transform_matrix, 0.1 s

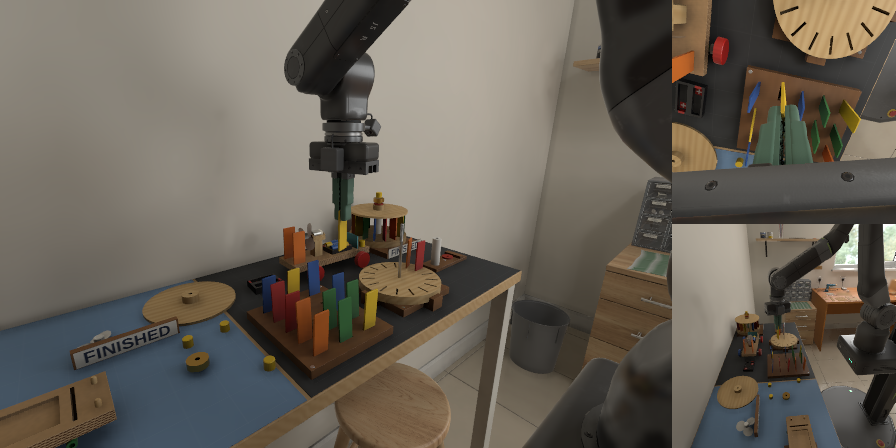R 531 -28 973, 1 0 -100, -95 -31 -1, 2. Base. Camera 93 339 1117, 75 -60 -28, -63 -78 0
matrix: 0.314 -0.949 0.007 0.531 -0.949 -0.314 0.000 -0.028 0.002 -0.007 -1.000 0.973; gripper: 0.002
base: 0.000 0.000 0.000

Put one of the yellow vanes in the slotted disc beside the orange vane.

matrix: 0.468 -0.884 -0.001 0.534 -0.884 -0.468 -0.002 -0.091 0.001 0.001 -1.000 0.976; gripper: 0.000
